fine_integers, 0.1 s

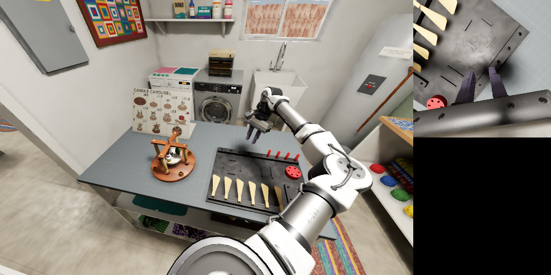R 800 -90 979, -18 17 -97, 66 75 1, 27. Base. Camera 252 18 1442, 73 16 -66, 21 -98 0
79954,-9030,97900,-10228,-27236,-1379,2681,0,0,0

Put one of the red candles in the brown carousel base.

81808,-14840,96387,-8774,-27453,-1227,2681,0,-1,0
